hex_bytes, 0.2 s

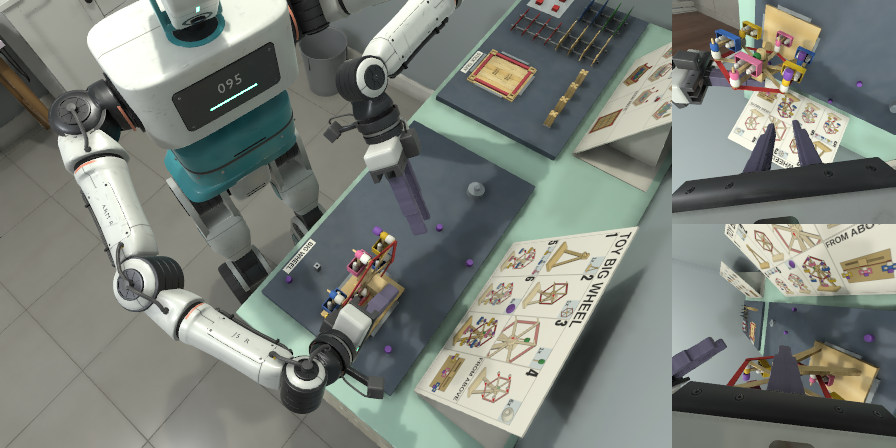R 60 786 263, 54 50 68, -31 87 -39, 0. L 112 681 358, 38 77 -52, 25 45 86, 32. Base. Camera 972, -4 89 46, 100 5 0

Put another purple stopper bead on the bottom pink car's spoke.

800800800800800800FFF77990E9877C29B852FBFF800800800
